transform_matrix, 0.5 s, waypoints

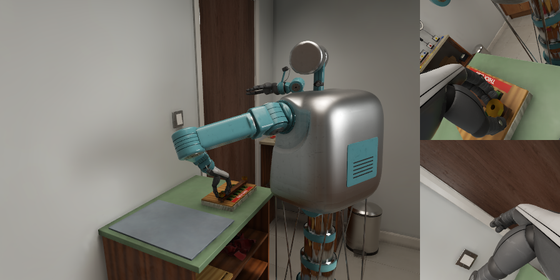R 463 -28 507, 37 93 -3, 90 -37 -23, 96, tips 15 -12 123, 21 106 124, 4 106 125. L 314 275 73, 0 1 -100, -4 100 1, 32, tips 15 -23 124, 24 -71 125, 7 -71 125. Base. Camera -719 957 615, 83 -51 -23, -53 -85 -4
right matrix: 0.223 0.900 0.374 0.463 -0.055 -0.371 0.927 -0.028 0.973 -0.227 -0.033 0.507; gripper: 0.096; thumb: 0.015 -0.012 0.123; index: 0.021 0.106 0.124; middle: 0.004 0.106 0.125
left matrix: -0.999 -0.045 0.000 0.314 -0.045 0.999 0.011 0.275 -0.001 0.011 -1.000 0.073; gripper: 0.032; thumb: 0.015 -0.023 0.124; index: 0.024 -0.071 0.125; middle: 0.007 -0.071 0.125
base: 0.000 0.000 0.000

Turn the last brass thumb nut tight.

right matrix: 0.223 0.900 0.375 0.463 -0.055 -0.372 0.927 -0.028 0.973 -0.227 -0.034 0.507
left matrix: -0.744 -0.669 -0.003 0.313 -0.669 0.744 0.005 0.273 -0.001 0.006 -1.000 0.072; thumb: 0.015 -0.024 0.124; index: 0.024 -0.070 0.125; middle: 0.007 -0.070 0.125
